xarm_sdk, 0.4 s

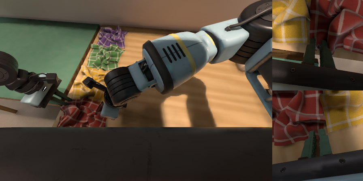R 336 113 816, 6 40 -92, 99 -16 0, 9. L 362 285 816, -5 -29 -95, -99 17 0, 11. Base. Head 0 62. Camera 201 -1 1215, 47 0 -88, 0 -100 0
right.set_servo_cartesian([336.0, 112.7, 816.4, 179.9, -23.7, 81.0])
right.set_gripper_position(72)
left.set_servo_cartesian([362.1, 285.3, 815.7, 179.8, -17.3, -99.5])
left.set_gripper_position(85)
base.move(0.0, 0.0, 0.0)
head.move(0.0, 61.9)

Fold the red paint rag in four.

right.set_servo_cartesian([337.0, 112.7, 813.5, 179.8, -23.4, 81.0])
right.set_gripper_position(62)
left.set_servo_cartesian([361.2, 285.1, 810.7, 179.8, -17.4, -99.5])
left.set_gripper_position(50)
base.move(0.0, -0.1, 0.0)
